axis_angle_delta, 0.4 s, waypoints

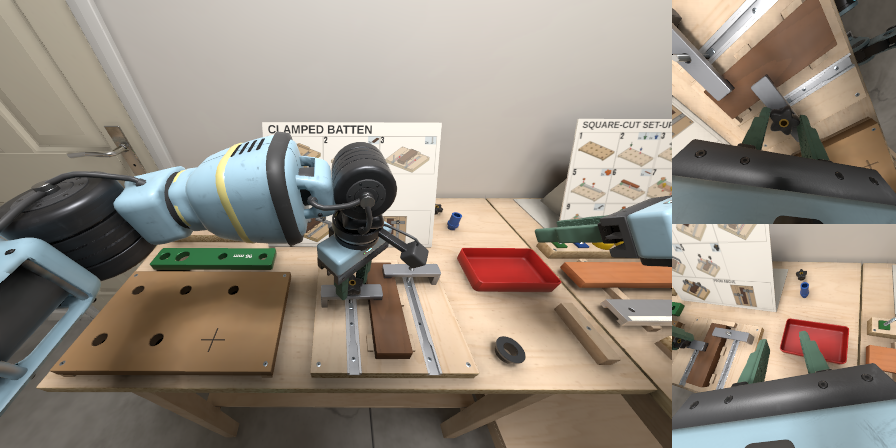R 470 -338 193, 66 27 -70, 38 -93 0, 42. L 452 -28 82, 1 1 -100, -67 75 0, 39. Base. Head 0 40. Camera 215 0 421, 77 0 -64, 0 -100 0

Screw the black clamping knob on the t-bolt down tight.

right position: 0.0 0.0 0.0
left position: -0.1 -0.1 0.0; rotation: 0.00 0.03 -1.00 21.8; gripper: 2.9
base: 0.0 0.0 0.0
head: 0.0 -0.1
